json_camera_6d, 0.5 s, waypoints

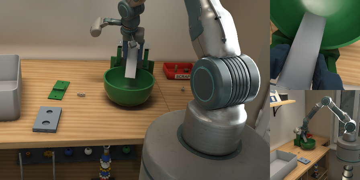R -33 -143 1421, -8 65 76, -99 -11 -1, 43. Base. Camera 741, 9 -86 -50
{"arm": {"position": [-0.033, -0.143, 1.421], "rotation": [-0.074, 0.754, -0.653, -0.994, -0.105, -0.009], "gripper": 0.043}, "base": [0.000, 0.000, 0.000]}

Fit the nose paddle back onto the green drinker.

{"arm": {"position": [-0.034, -0.133, 1.426], "rotation": [-0.074, 0.755, -0.651, -0.994, -0.105, -0.009], "gripper": 0.053}, "base": [0.000, 0.000, 0.000]}
